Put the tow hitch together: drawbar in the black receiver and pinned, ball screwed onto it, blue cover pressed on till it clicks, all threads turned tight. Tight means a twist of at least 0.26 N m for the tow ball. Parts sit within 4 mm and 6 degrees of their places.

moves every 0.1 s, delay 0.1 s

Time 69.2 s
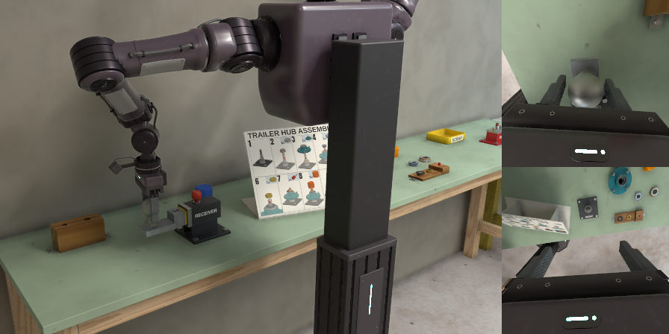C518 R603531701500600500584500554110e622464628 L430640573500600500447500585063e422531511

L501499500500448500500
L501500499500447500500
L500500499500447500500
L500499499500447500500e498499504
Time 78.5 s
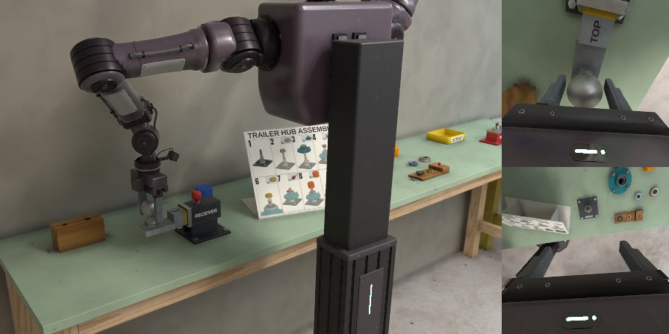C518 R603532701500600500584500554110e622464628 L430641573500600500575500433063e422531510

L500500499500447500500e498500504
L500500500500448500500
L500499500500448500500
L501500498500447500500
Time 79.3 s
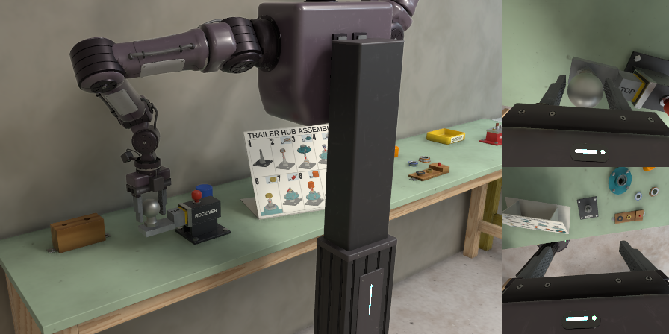C518 R603531701500600500584500554110e622464628 L430641573500600500571500571063e422531511

L500499500500466500460
L501499499500485500460
L501499499501495500500
L500500499501499500460
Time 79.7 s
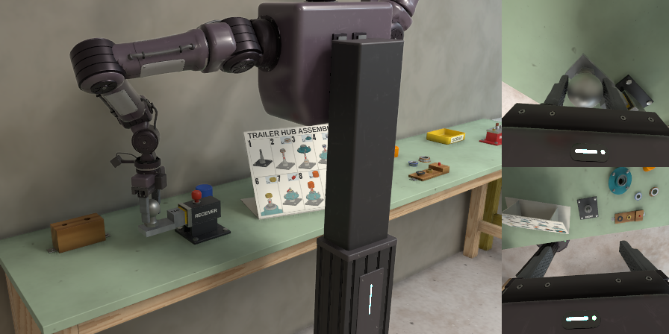C518 R603532701500600500584500554110e622464628 L430641573500600500526500597050e422532511

L500500499501500500490
L500500499501500500490
L500500499501500500490
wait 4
L500500500501523500500
L500500499501545500500
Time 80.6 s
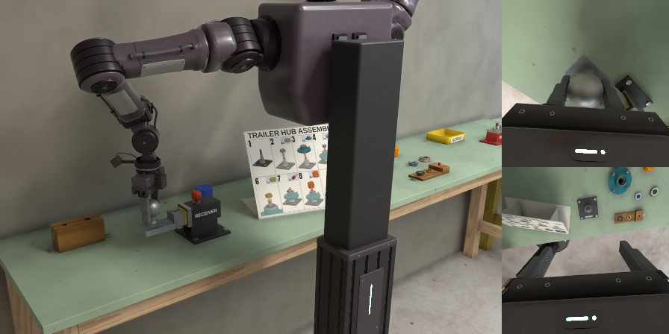C518 R603532701500600500584500554110e622464628 L430641573500600500525500597050e422532511

L500500499500552500500
L500500499500553500500
L501500499500553499500
L501500499499553499500
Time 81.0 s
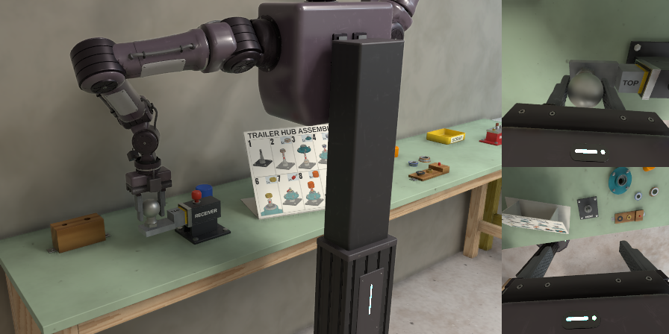C518 R603532701500600500584500554110e622464628 L430641573499600501589500546050e422531510

L501500499499553499500
L501500499499553500500e497499504
L501500499499552499500
L501500499499553499500
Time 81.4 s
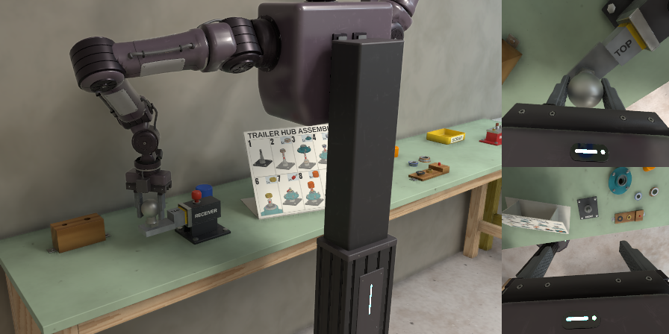C518 R603531701500600500584500554110e622464628 L430641573499600501594501467050e422531511

L501500499499553499500
L501500499499553499500
L501500499499553500500
L502500499498553500500
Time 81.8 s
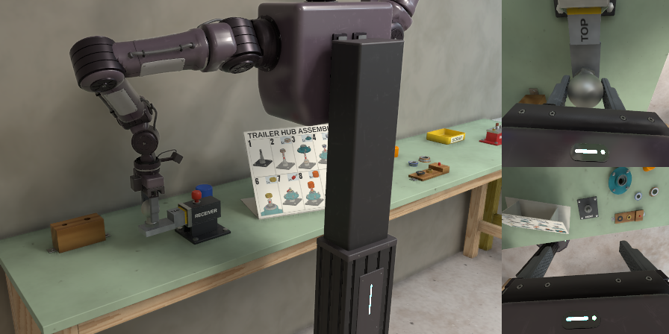C518 R603531701500600500584500554110e622464628 L430641573500600502541502409050e422531510

L502500499498552500500
L501500498498550500500
L501500498498538501500
L501500498498525501500
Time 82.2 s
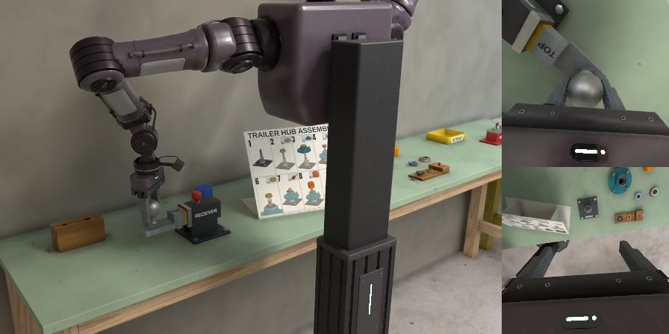C518 R603531701500600500584500554110e622464628 L430641573501600502467502406050e422531510

L501500498498519501500
L501500498498517501500
L501500498498517501500
L501500498498520501500
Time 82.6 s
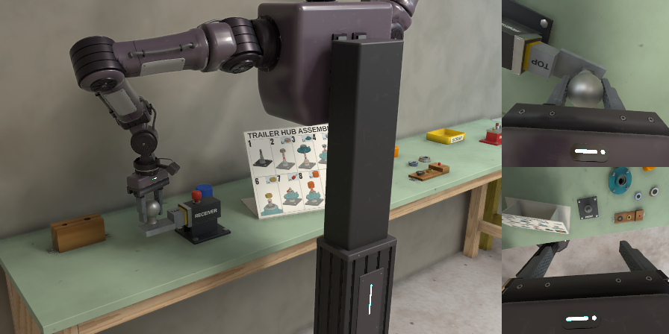C518 R603531701500600500584500554110e622464628 L430641573501600502441502419050e422531510

L501500498498532502500
L500500498498545502500
L500500499498551502500
L500500499498550502500
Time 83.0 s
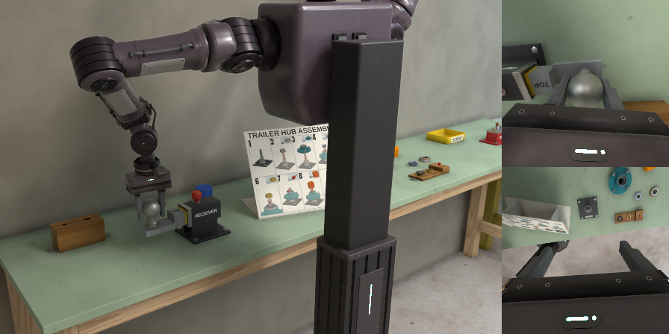C518 R603531701500600500584500554110e622464628 L430641573502600502407502463050e422531510

L500500499499538502500
L499500499499524502500
L499500499499518502500e497500505
L499500499500518502500
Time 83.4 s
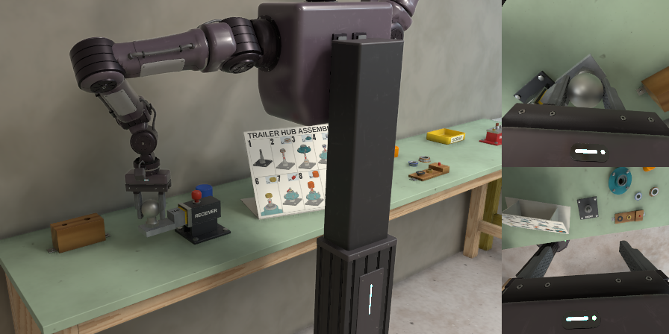C518 R603531701500600500584500554110e622464628 L430641573502600500401502510050e422531511

L499500499500518502500
L499500499500519502500
L499500499500532502500
L499500499501543502500
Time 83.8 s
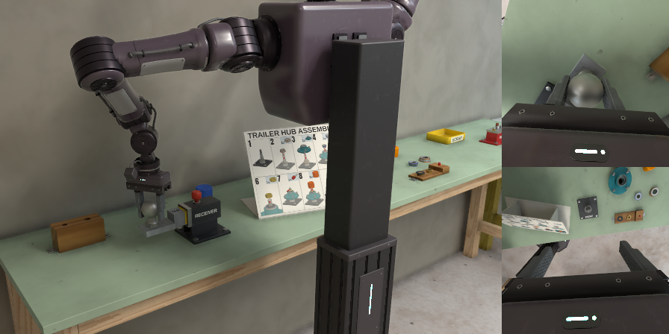C518 R603532701500600500584500554110e622464628 L431641573502600500410502544050e422531511

L499500499501536502500
L499500499501524502500
L499500500501519502500
L499500500501518501500
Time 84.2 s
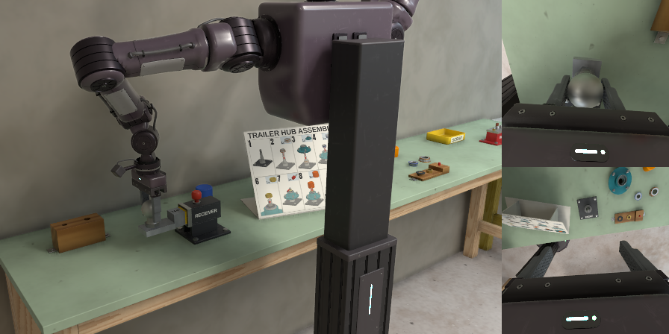C518 R603532701500600500584500554110e622464628 L431641573501600499442501581050e422531511

L499500500501517501500
L499500500501516501513
L499500500501513501500
L499500500501508501500
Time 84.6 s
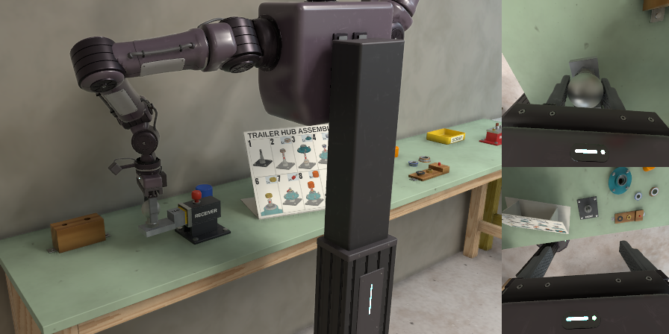C518 R603532701500600500584500554110e622464628 L430641573501600499464501593050e422531512

hold
L499500500501501501500
hold
hold
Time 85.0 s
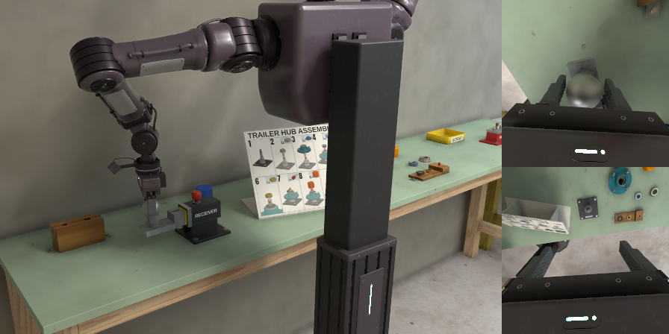C518 R603532701500600500584500554110e622464628 L430641573500600500469500595063e422531511

hold
L501499499
hold
hold
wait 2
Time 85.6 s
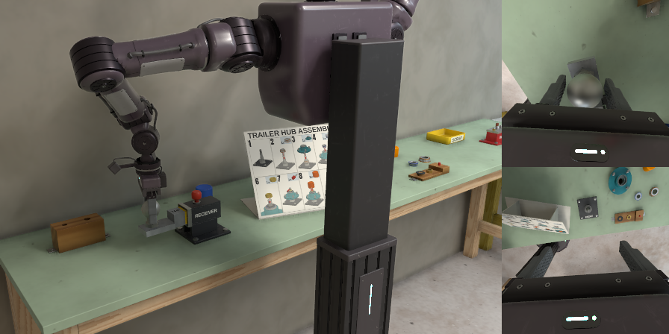C518 R603531701500600500584500554110e622464628 L430641573500600500469500595063e422531511

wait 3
L500500499500477500500
L500500499500455500500
L501500499500448500500
L501500499500447500500
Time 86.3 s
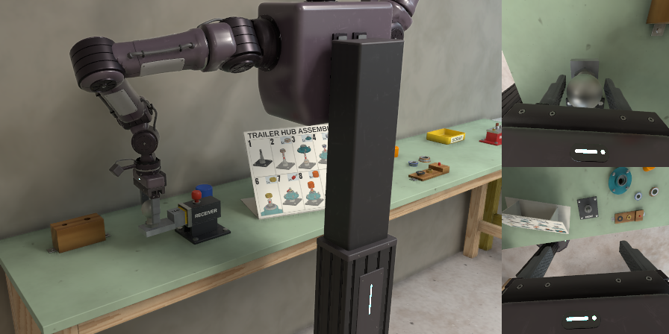C518 R603531701500600500584500554110e622464628 L430641573500600500439500580063e422531511

L501500500500447500500
L500499500500447500500
L500499499500447500500
L501500498500447500500e498498502
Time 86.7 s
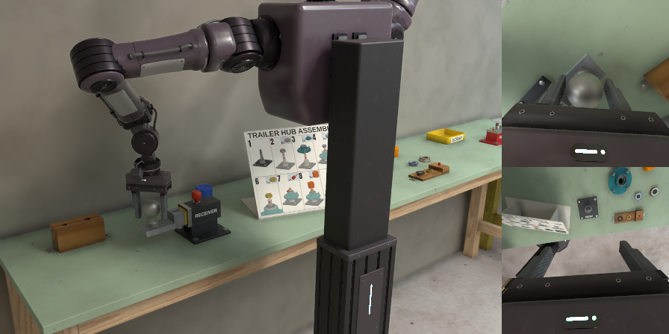C518 R603531701500600500584500554110e622464628 L430641574500600500401500511063e422532511

L501500499500448501500
L500499500500448501500
L501500499500447500500
L500499499500447500500
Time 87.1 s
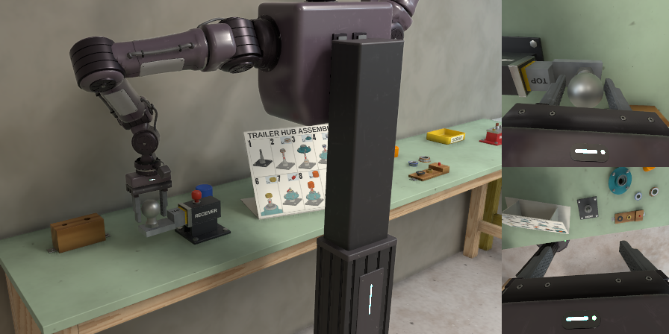C518 R603531701500600500584500554110e622464628 L430641573500600500417500444063e422531512

L500499499500447500500
L501500499500447500500
L501500499500448500500
L500499499500448500500
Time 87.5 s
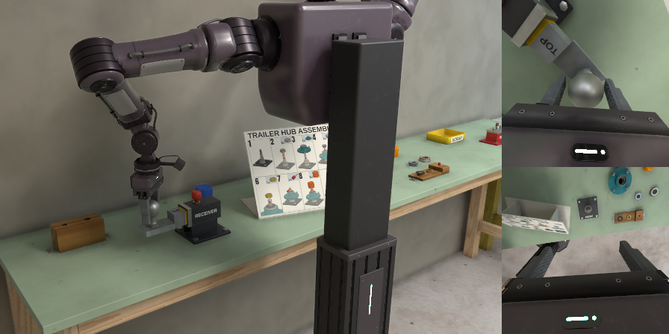C518 R603531701500600500584500554110e622464628 L430641573500600500494500400063e422531511

L500499499500447500500
L501500499500447501500
L501500500500448501500
L501499500500447500500
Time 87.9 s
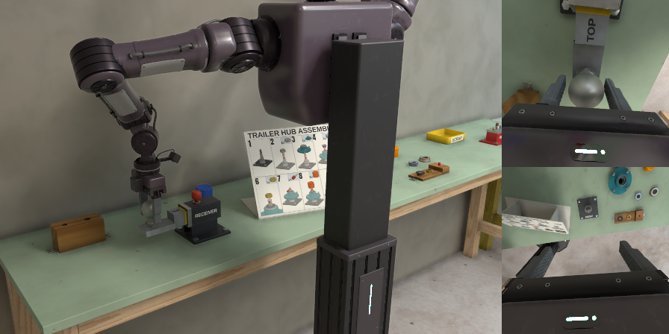C518 R603531701500600500584500554110e622464628 L430641573500600500568500426063e422532511

L500499499500447500500
L500500499500447500500
L501500499500447500500
L501499499500447500500
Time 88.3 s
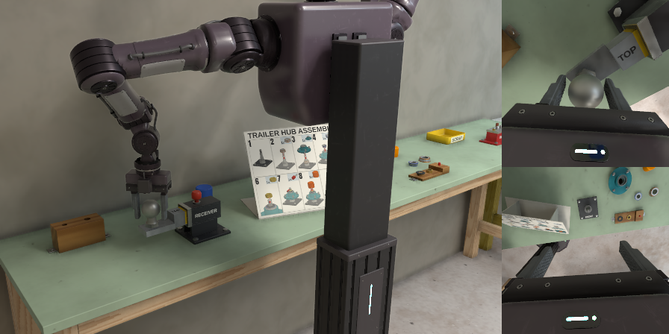C518 R603532701500600500584500554110e622464628 L430641573500600500600500498063e422532511

L501500499500448500500e498499502
L500500500501448500500
L500499500501447500500
L501499498500450500460
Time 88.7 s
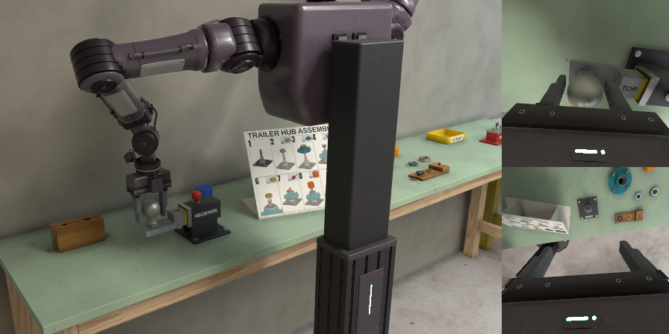C518 R603532701500600500584500554110e622464628 L430642574500600500571500571063e422532511

L501499499500467500460
L501500499500485500460
L500500499500495500500
hold
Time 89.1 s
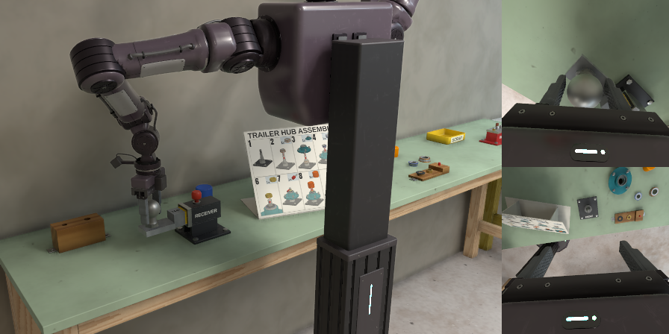C518 R603531701500600500584500554110e622464628 L430641573500600500528500596063e422532511

L501499500500500500460
L501499500500500500490
L501499500500500500490
L501499500500500500490
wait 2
L501499500500522500500
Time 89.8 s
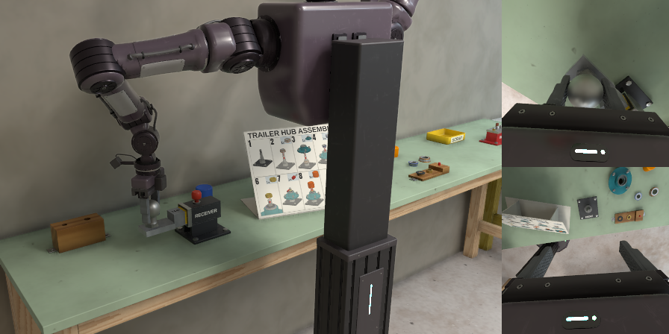C518 R603531701500600500584500554110e622464628 L430642573500600500525500597050e422532511

L501499500500543500500
L501499499500550500500
L501499499500550500500
L501499499500550500500
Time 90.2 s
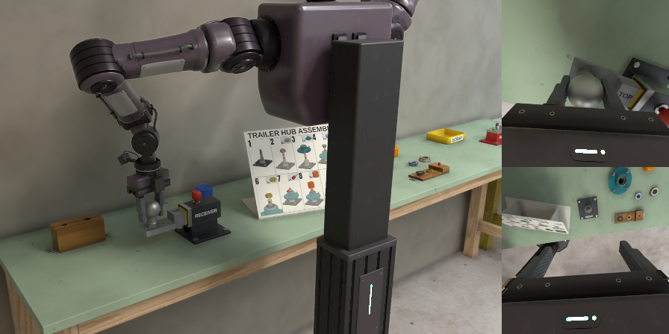C518 R603531701500600500584500554110e622464628 L430642573500600500570500572050e422532511

L500500499499550500500
L500500499499550500500
L500499499499550500500
L500499499499550500500
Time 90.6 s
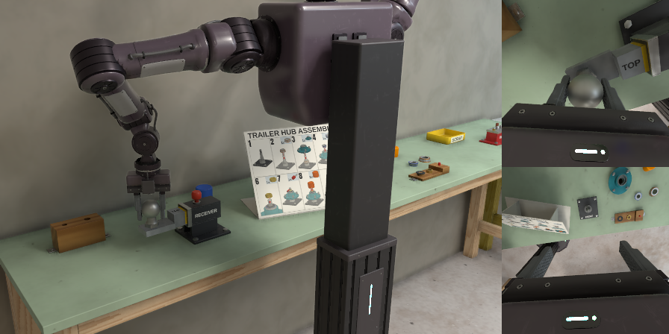C518 R603531701500600500584500554110e622464628 L430642573500600501600500503050e422532511

L500499499499551500500e497498503
L500499499499551500500
L500499498499550500500
L501500498499550500500
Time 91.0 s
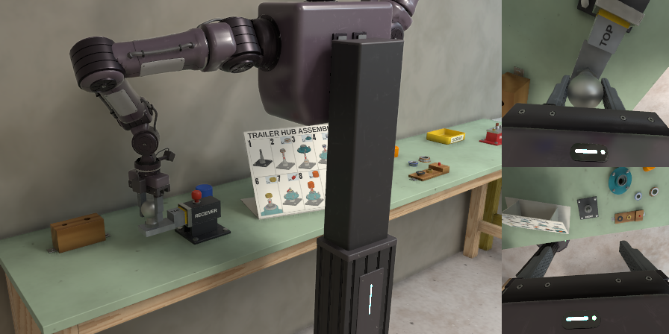C518 R603531701500600500584500554110e622464628 L430642574500600501574501432050e422531511

L501499498499548500500
L501499498499539500500
L501499498498529500500
L501499498498525500500
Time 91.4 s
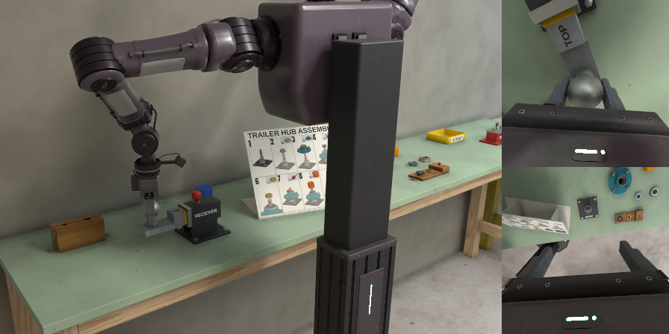C518 R603532701500600500584500554110e622464628 L430642574500600501519501402050e422531511

L500500498499524500500
L500500498499524500500
L500499498498524501500
L500499499498524501500
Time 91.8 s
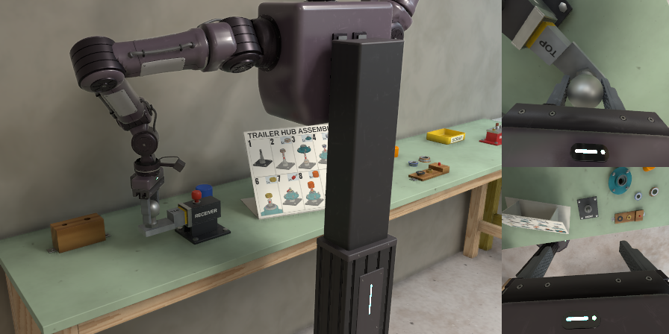C518 R603532701500600500584500554110e622464628 L430642573500600502476502403050e422531511

L500500499498524501500
L500500498498524501500
L500500498498524501500
L500500498498524501500
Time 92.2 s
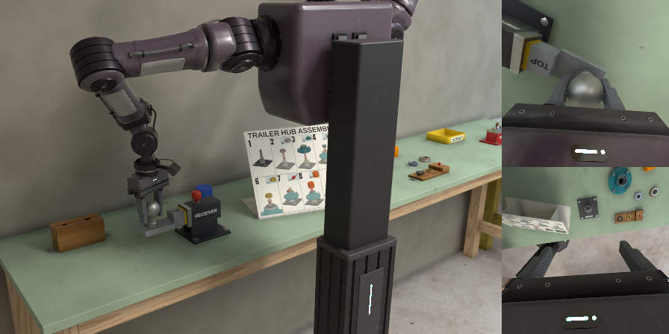C518 R603531701500600500584500554110e622464628 L430642573501600502446502416050e422531511

L501499499498524501500
L501499499498524501500
L500500499498524501500
L500500499499524501500
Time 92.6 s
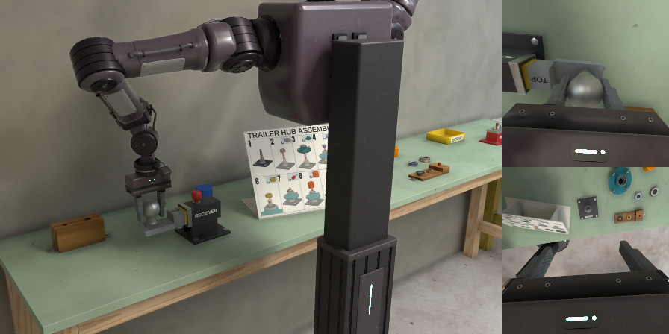C518 R603531701500600500584500554110e622464628 L430642573501600501417501445050e422531511

L501500499499524502500
L501499499499524502500
L501500499499524502500
L501500499499524502500
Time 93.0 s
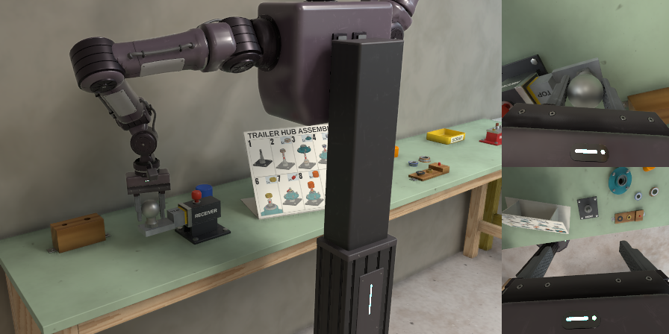C518 R603531701500600500584500554110e622464628 L430642573501600501403502474050e422531511

L501500499499524502500
L501500499499524502500
L501500499500524502500
L501500499500524502500
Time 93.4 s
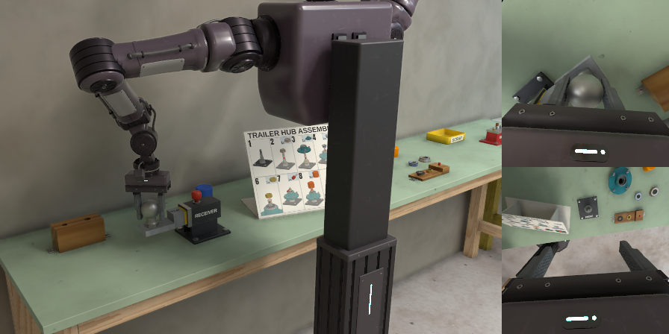C518 R603531701500600500584500554110e622464628 L430642573502600500401501516050e422531511

L501499499500524502500
L501499500500524502500e497499504
L501499500500524502500
L501499500500524501500
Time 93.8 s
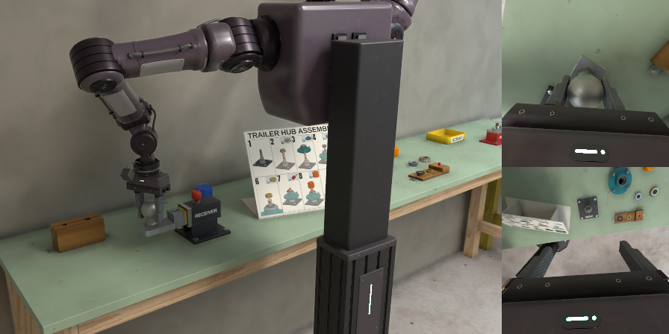C518 R603531701500600500584500554110e622464628 L430642573501600500414501550050e422531512

L501499499501524501500
L501499499501524501500
L501499499501523501500
L502499499500518501500
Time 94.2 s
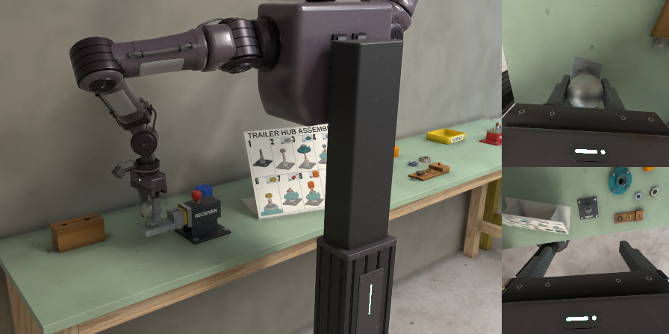C518 R603531701500600500584500554110e622464628 L430642573501600500437501577050e421531512

L501499499500497500500
hold
hold
hold
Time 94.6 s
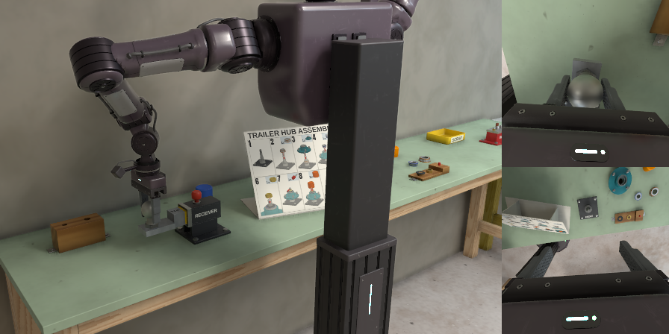C518 R603531701500600500584500554110e622464628 L430642573500600500437500578050e421531512

hold
L501499500500508499500
L501499500500516499500
L501499499500515499500
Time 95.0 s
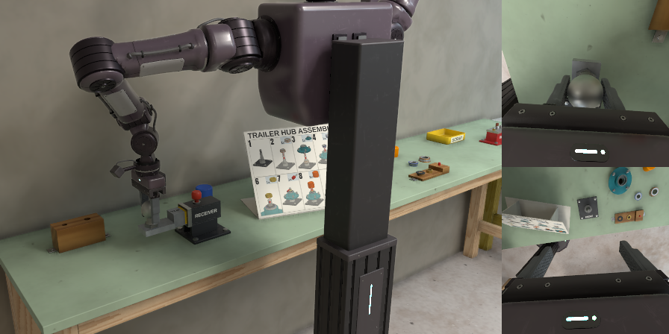C518 R603531701500600500584500554110e622464628 L430642573500600500442500582050e421531512

L501499499500515500500
L502499499500514500500
hold
hold
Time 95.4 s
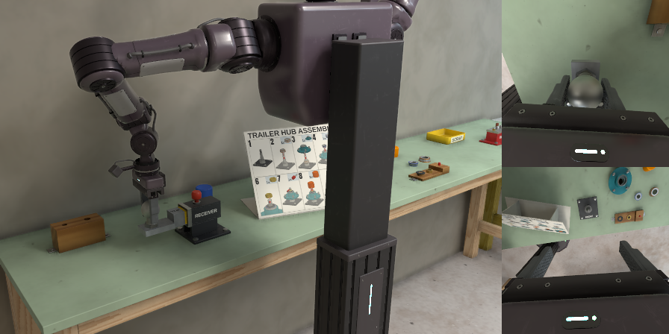C518 R603531701500600500584500554110e622464628 L430642573500600500448500585050e422531512

hold
L502499499500506500520
L502499499500504500500
hold
L502499500500503500500
L500500500
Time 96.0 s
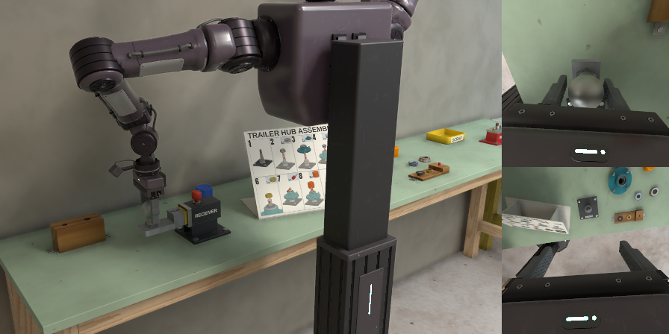C518 R603531701500600500584500554110e622464628 L430642573501600500449501586066e422531512

hold
hold
hold
hold
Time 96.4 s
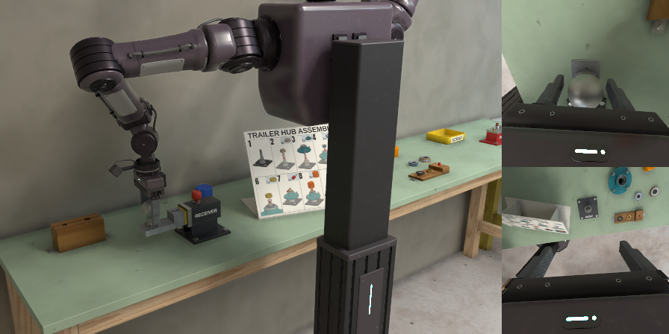C518 R603532701500600500584500554110e622464628 L430642573501600500451501587070e421531512

hold
L501491499
L501483500500500500516
L501476502
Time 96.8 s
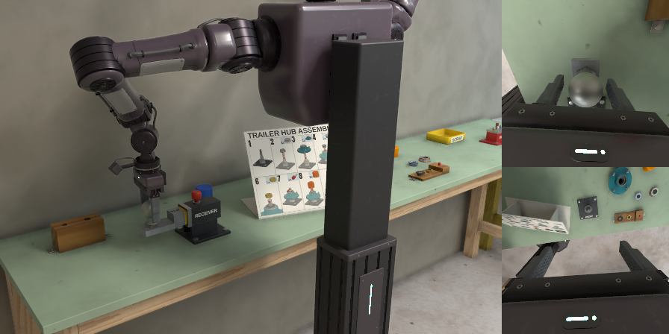C518 R603532701500600500584500554110e622464628 L430641573501600500451500587070e422531511

L503471508500499500500
L508474522500497500500
L512481536500496500500
L514490544500494500500
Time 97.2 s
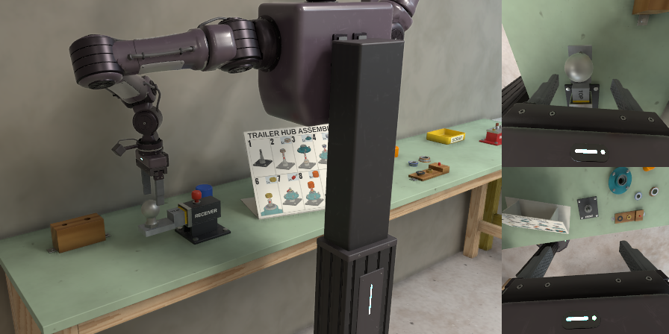C518 R603531701500600500584500554110e622464628 L432628580501600500448500586086e421530512

L515497548500491500500e486512552
L516502548500489500500
L516504548500488500500
L517506546500488500500e499508557
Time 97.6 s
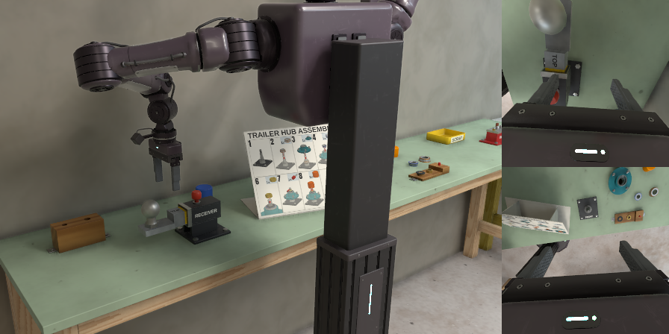C518 R603532702500600500584500554110e622464628 L439628602501600500436501577086e416535533

L517508546500487500500e502500557
L515509547501486501500e507500556
L515511547501487501500e511506551
L515512546501488500500e516511549
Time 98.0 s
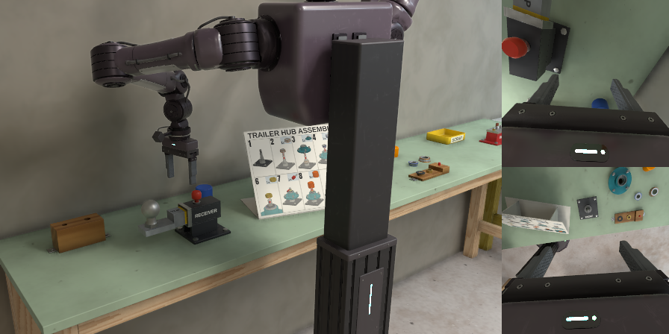C518 R603532701500600500584500554110e622464628 L446632623500600500422500563086e417537558

L515512546500488500500
L515513546501489500500
L515514544501491500500
L515515542500493500500
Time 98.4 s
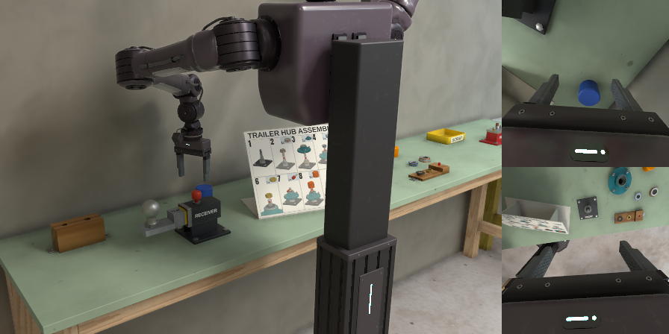C518 R603532702500600500584500554110e622464628 L453638644501600500412501548086e425542578

L513515539501495500500
L509513528
L504510515
L501505505
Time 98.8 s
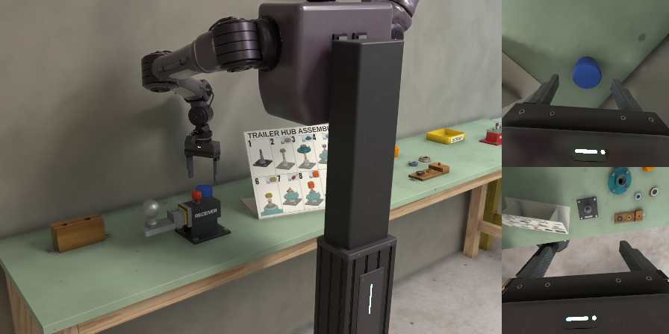C518 R603532702500600500584500554110e622464628 L459644660501600500410501543086e438546593

L499501500
hold
hold
L500507499500500501500
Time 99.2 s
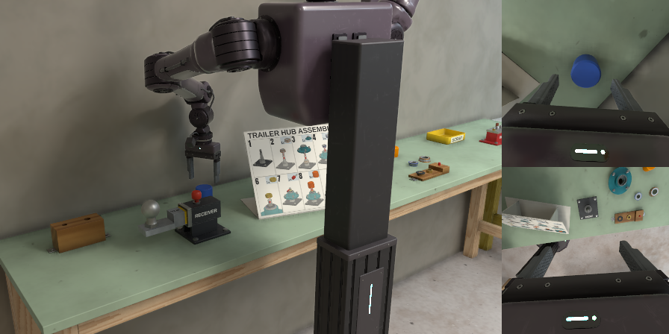C518 R603531701500600500584500554110e622464627 L458645661501600500410500543086e440547595

L500515499
L500525498
L499531498500500500460
L499525498500500500460
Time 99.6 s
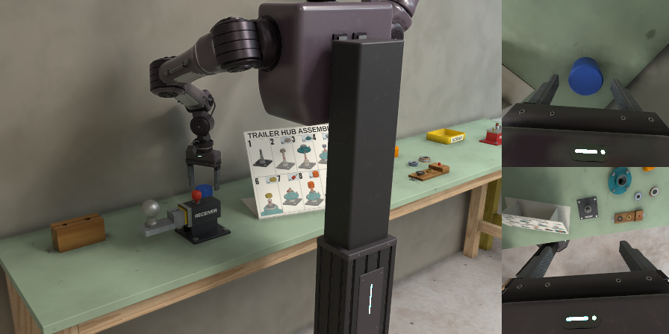C518 R603532702500600500584500554110e622464628 L459654661500600500410500543086e443550596

L500515499501500500460
L500507498501500500460
L500501498500500500460
L500499499500500500490
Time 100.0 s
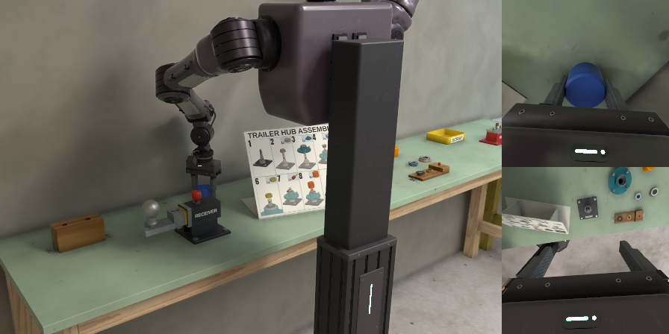C518 R603532702500600500584500554110e622464628 L458660661500600500410500543056e446554597

L500499499500500500490
L500499498500500500490
hold
hold
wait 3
